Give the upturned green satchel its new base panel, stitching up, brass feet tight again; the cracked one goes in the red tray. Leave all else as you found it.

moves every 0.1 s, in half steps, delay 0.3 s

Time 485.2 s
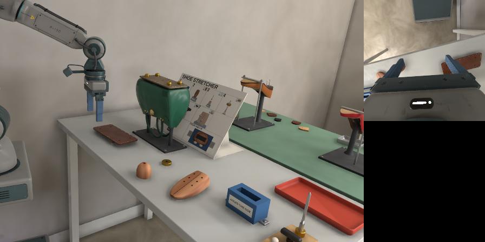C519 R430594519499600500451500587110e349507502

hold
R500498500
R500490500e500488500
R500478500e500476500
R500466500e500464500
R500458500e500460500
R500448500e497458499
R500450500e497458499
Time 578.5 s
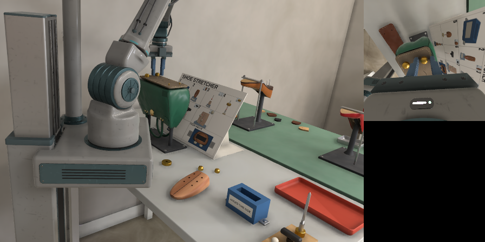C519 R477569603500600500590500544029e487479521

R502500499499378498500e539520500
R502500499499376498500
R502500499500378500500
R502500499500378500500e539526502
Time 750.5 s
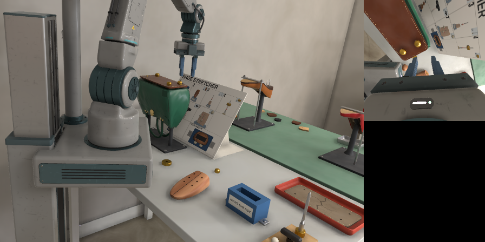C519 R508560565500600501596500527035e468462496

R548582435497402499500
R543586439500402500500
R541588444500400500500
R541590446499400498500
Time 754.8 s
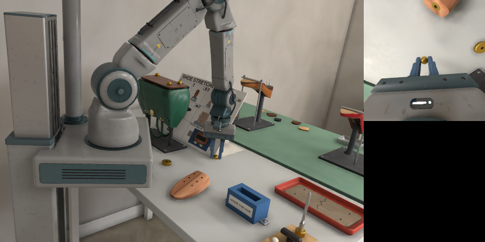C519 R541625521501600500401500516018e518484497

R446400549500418500500
R443404552501414502500
R442406556499412503500
R441408559498412501500
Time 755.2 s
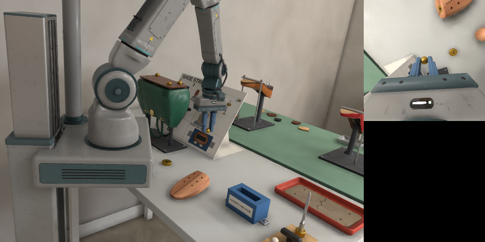C519 R530600531501600500410501457018e504471488

R438410562498410501500
R435414566501410502500
R435420570501410502500
R433424571500410500500
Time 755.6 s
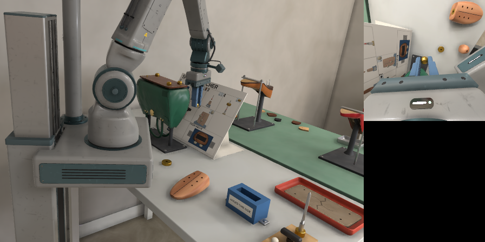C519 R517580542501600500454500411018e492464482

R428432575498410501500
R426440580498412501500
R423454585501414502500
R420464586501418502500
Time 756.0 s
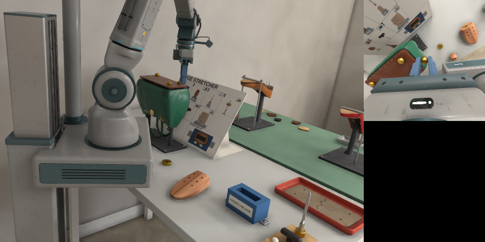C519 R505565555501600500511500401018e486462481

R416480588500422500500
R415496590500424500500
R418516587500430500500
R423532579500438500500
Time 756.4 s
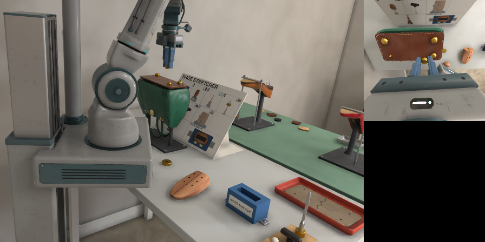C519 R486554574500600500573500432018e492466489

R440546557502456499500
R462552536503472501500
R484544515503486501500
R497532503
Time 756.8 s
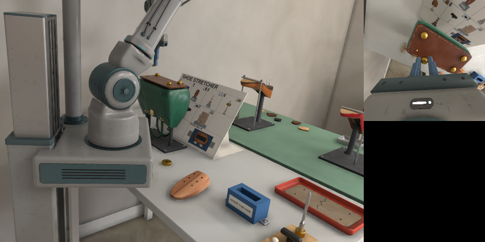C519 R469558592500600499597499475018e498476509

R500516500
hold
hold
R501500497
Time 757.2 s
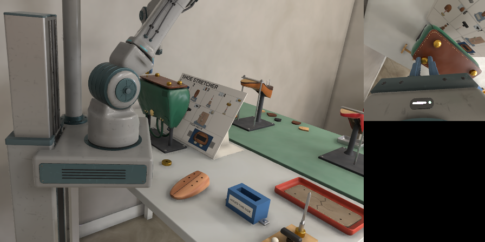C519 R466567595500600500599500484018e499482517

R500502496
R500506496498500501500
R499508496
R499510498
R499508498
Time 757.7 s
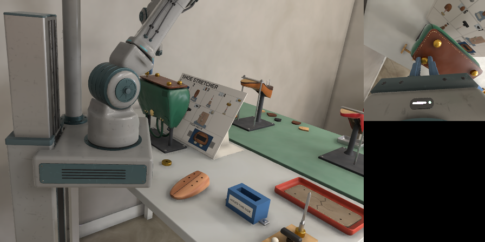C519 R466567595500600500599500483018e499482517

R500508500
hold
hold
R499506498500550500500
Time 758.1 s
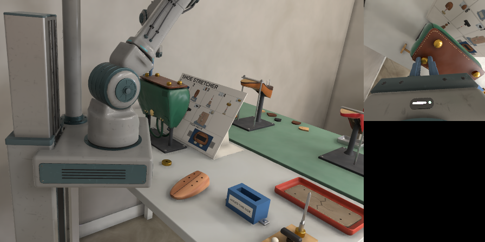C519 R466569595500600500599500483018e500483517

R499506498500600500500
R499506498500622500500
R499506498500624500500
R499506498500624500500
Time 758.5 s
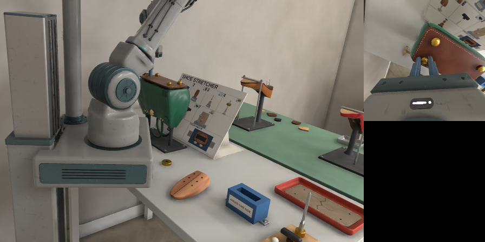C519 R466569594500600500596500471018e499482517

R499506498500624500500
R499506498500624500500
R499506498502624499500
R500506500502622499500
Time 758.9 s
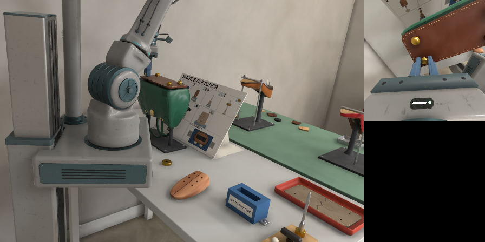C519 R466569594500600500527500404018e490477516

R500506500501622502500
R500506500501624502500
R500504500500624500500
R500504500500624500500
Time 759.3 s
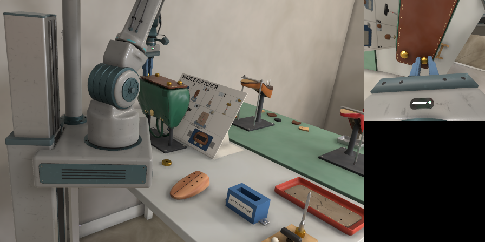C519 R466569594500600500442500419018e482473516

R500504500502624499500
R500504500502624499500
R500504500501624502500
R500504500501624502500
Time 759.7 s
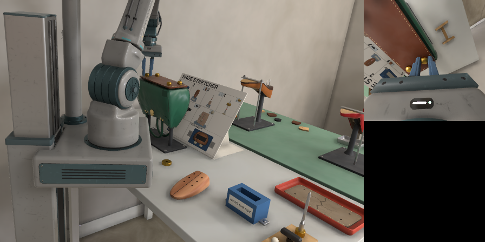C519 R466569594500600500401500483018e475472516

R500504500501624502500
R500504500500624500500
R502504499502624499500
R502504499502624499500
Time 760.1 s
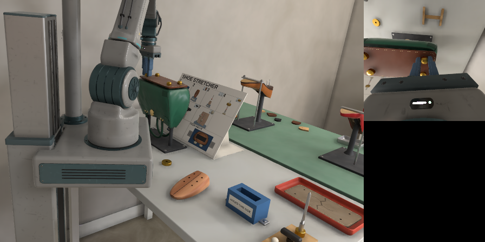C519 R466569594500600500434500575018e469471516

R502504499503624501500
R501504497501624502500
R501504497500608500515
R501504497499524498512
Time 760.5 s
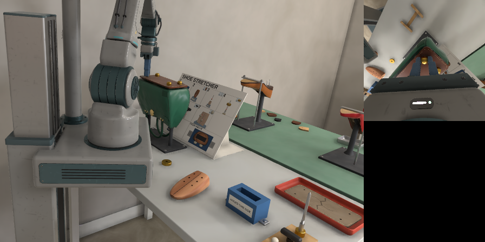C519 R466569594500600500517500599018e464470516

R501504497500434500500
R502500499500388500500
R500498500500380500500
R498498501499378498500
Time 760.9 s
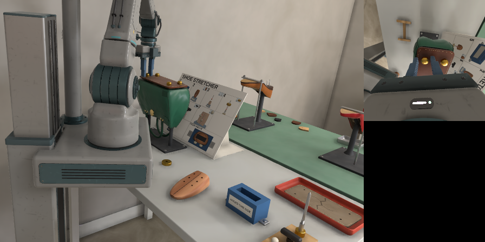C519 R466570594500600500562500579032e460470516

R500500500499378498500
R500500500498378501500
R500500500498378501500
R500500500500378500500
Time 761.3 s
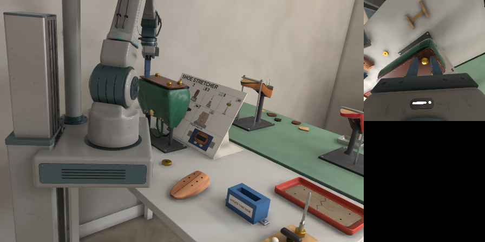C519 R466570594500600500482500598030e465470516

R500500500500378500500
R502500499499378498500
R502500499499378498500
R499500498499378498500
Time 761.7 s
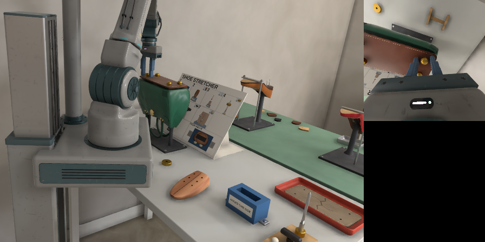C519 R466570594500600500407500537030e471471516

R500500500498378501500
R500500500498378501500
R500500500500378500500
R499500498499378498500
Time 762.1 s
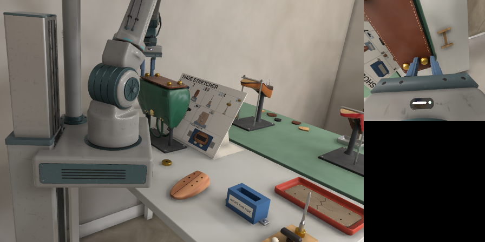C519 R466570594500600500413500451030e477472515

R500500500499378498500
R501500502500378500500
R502500499498378501500
R499500498499378498500
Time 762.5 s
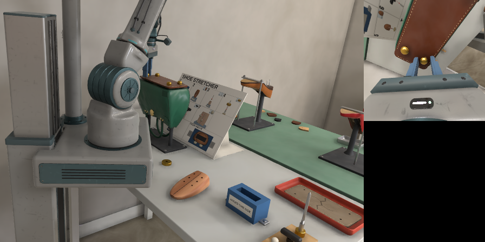C519 R466570594500600500484500401030e484474516

R500500500500378500500
R499500498498378501500
R500500500500386500500
R500500500500428500500
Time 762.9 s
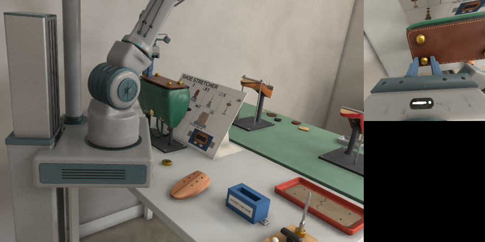C519 R466570594500600500567500426030e492478517

R500500500500472500500
hold
hold
R499500498500552500469
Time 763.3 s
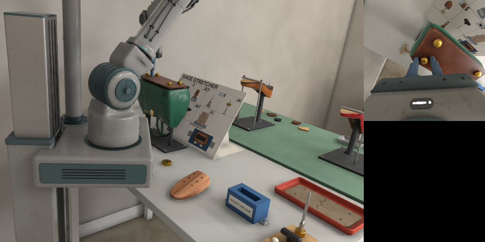C519 R466569594500600500599500483030e500482517

R499500498500600500500
R500498500500620500500
R500498500500622500500
R500498500502624499500
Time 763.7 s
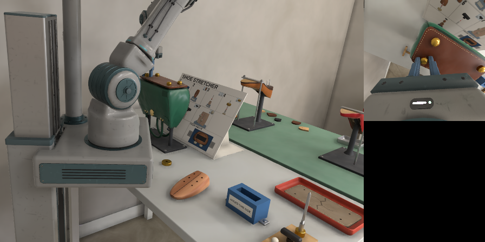C519 R466570594500600500592500460019e499482517

R500498500502624499500
R502498499502622499500
R502498499502622499500
R501498497502622499500
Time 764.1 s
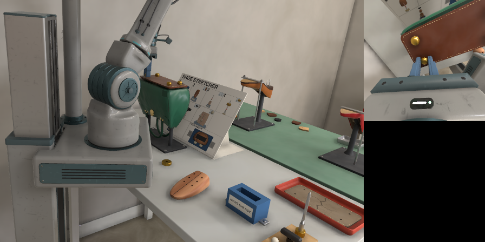C519 R466570594500600500526500403019e490477516

R501498497502622499500
R501498497502622499500
R501496497502622499500
R501496497500622500500
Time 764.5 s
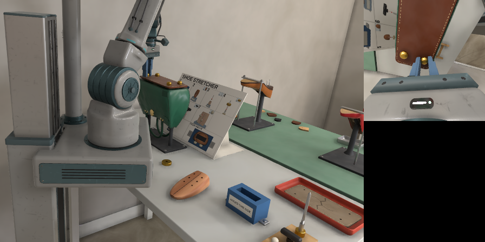C519 R466570594500600500441500419019e482473516

R499496498501622502500
R499496498503622501500
R499496498502622499500
R499496498500622500500
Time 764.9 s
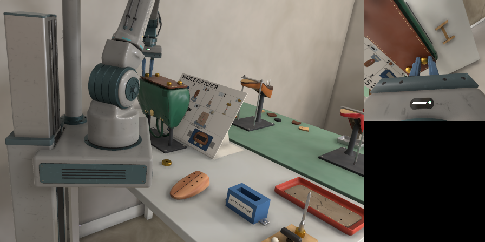C519 R466570595500600500400500496019e475472516

R499496498501622502500
R499496498501622502500
R499496498501622502500
R499496498502622499500
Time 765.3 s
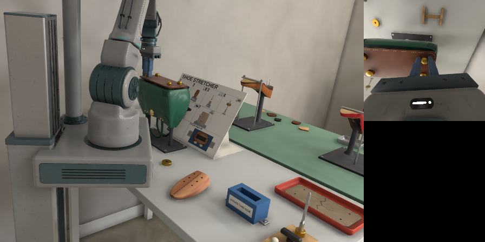C519 R466570594500600500426500568019e469471516

R499496498502622499500
R499496498503622501500
R499496498503606501514
R499496498500522500511
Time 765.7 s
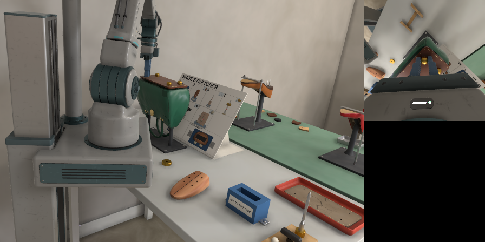C519 R466570594500600500518500598019e464470516

R499496498500432500500
R502500499500388500500
R502502499500378500500
R500502500499376498500
